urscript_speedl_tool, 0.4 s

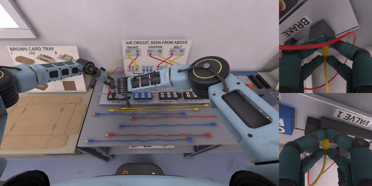R -98 556 409, -16 88 46, -93 2 -36, 0, tips 19 -6 130, 19 7 130, -19 9 131, -19 -10 131. L -206 545 510, 27 88 38, -83 0 56, 0, tips 19 9 130, 19 -5 129, -19 -10 130, -19 9 130. Base. Head 0 53. Camera 625, 0 80 60, 100 0 0

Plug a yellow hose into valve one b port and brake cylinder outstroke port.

speedl(in_tool([0.034, -0.090, -0.135, 0.11, 0.32, -0.28]), a=5) # right
rq_move(203) # right
set_thumb([0.000, -0.034, 0.004]) # right
set_index([0.000, 0.038, 0.006]) # right
set_middle([0.000, 0.037, 0.004]) # right
set_ring([0.000, -0.036, 0.005]) # right
speedl(in_tool([-0.083, -0.004, -0.222, -0.09, 0.34, 0.23]), a=5) # left
rq_move(204) # left
set_thumb([0.000, 0.029, 0.004]) # left
set_index([0.000, -0.037, 0.006]) # left
set_middle([0.000, -0.031, 0.005]) # left
set_ring([0.000, 0.031, 0.005]) # left
set_base([0.000, 0.000, 0.000])
set_head([0.00, 0.00])
